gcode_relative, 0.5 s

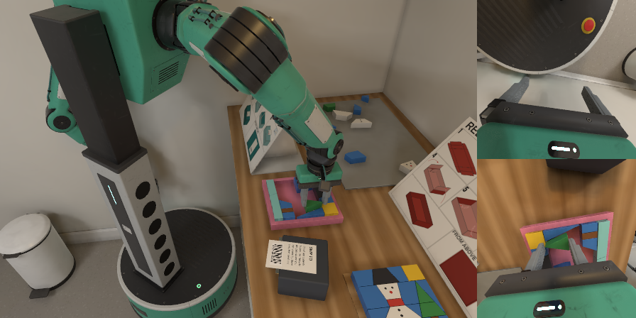R 51 -623 924, -1 0 -100, -63 78 1, 49. L 84 241 467, -1 0 -100, -64 76 0, 110. Base. Camera -564 -813 1593, 63 45 -63, 55 -83 -5

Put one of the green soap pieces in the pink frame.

T1 G91 G1 X-1.4 Y-1.4 Z-15.5 A0.0 B0.0 C0.0 S42.6
